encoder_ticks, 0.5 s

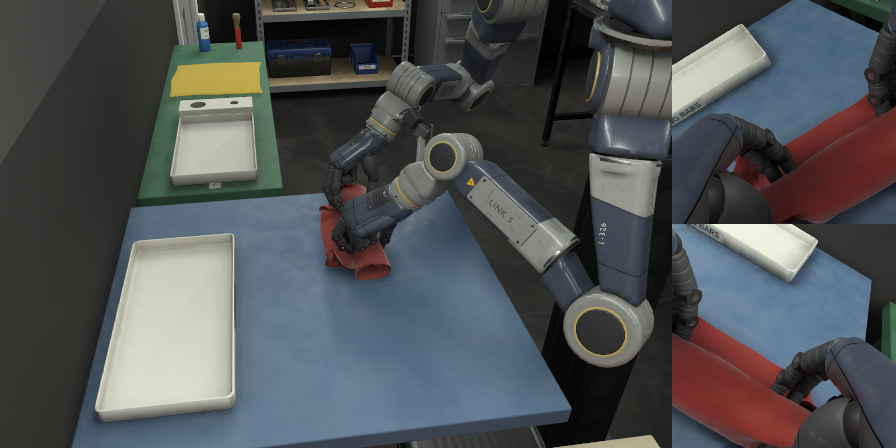R joints 85 34 -120 126 12 -70 50, 373 -97 24, 0 23 -97, 100 8 2, 36, tips 15 20 125, 25 71 126, 7 70 126, -10 40 58, -21 39 53. L joints 68 23 -113 122 1 -77 53, 373 30 25, 1 -23 -97, -100 9 -3, 36, tips 15 -20 125, 24 -71 126, 7 -70 126, -10 -41 58, -21 -40 53. Torso joints 607. Base. Camera 518 852 630, -10 -82 -56, -99 12 0
3010,2439,686,3485,2179,1255,2613,36,15,20,125,25,71,126,7,70,126,-10,40,58,-21,39,53,2819,2308,765,3439,2057,1173,2652,36,15,-20,125,24,-71,126,7,-70,126,-10,-41,58,-21,-40,53,607,0,0,2048

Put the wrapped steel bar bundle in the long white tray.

2985,2432,734,3513,2199,1209,2599,21,18,56,113,22,51,120,6,52,119,-10,42,56,-21,41,51,2774,2281,836,3465,2063,1121,2616,21,18,-55,114,22,-52,121,6,-53,120,-10,-43,55,-21,-41,51,607,0,0,2048
